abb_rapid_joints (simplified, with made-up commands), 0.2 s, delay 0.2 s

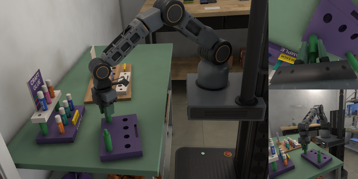R joints -34 40 83 0 57 160, 501 295 83, 0 0 -100, -80 60 0, 25. Torso joints 465. Base. Camera 197 1151 678, 18 -85 -49, -98 -15 -10
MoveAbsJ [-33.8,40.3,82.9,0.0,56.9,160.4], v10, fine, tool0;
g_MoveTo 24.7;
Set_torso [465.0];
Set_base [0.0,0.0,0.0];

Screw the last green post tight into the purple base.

MoveAbsJ [-33.8,40.2,83.0,0.0,56.9,159.7], v10, fine, tool0;
g_MoveTo 39.7;
